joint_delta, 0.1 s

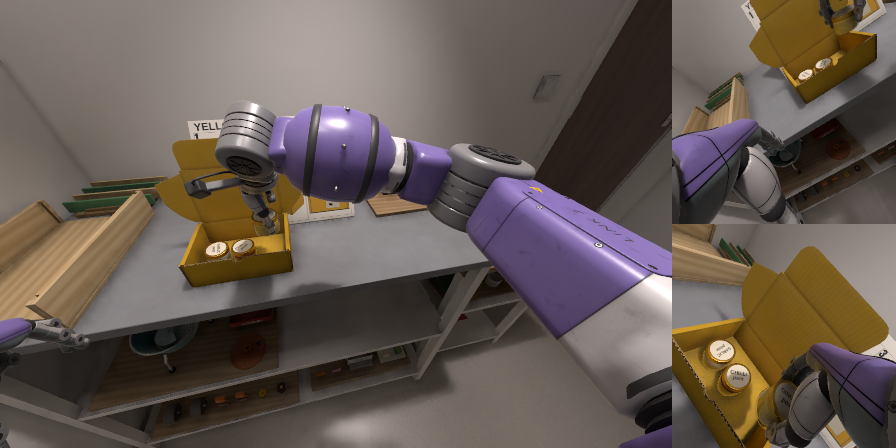R joints 117 19 -79 94 52 -87 56, 590 10 988, 4 -13 -99, 97 23 0, 44, tips 15 16 124, 24 76 125, 6 74 125, -10 43 56. L joints 24 71 18 144 65 -90 45, 372 291 950, -11 0 -99, -99 0 11, 96, tips 15 12 123, 23 -106 124, 6 -106 125, -10 -40 66. Torso joints 381. Base. Head -17 38. Camera 184 -25 1273, 76 -22 -62, -28 -96 0

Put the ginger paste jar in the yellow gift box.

R498496498490497506497485t502522496i499488498m500489497r500500500 L499499501500500500500500t500500500i500500500m500500500r500500500 B500500500 E501500
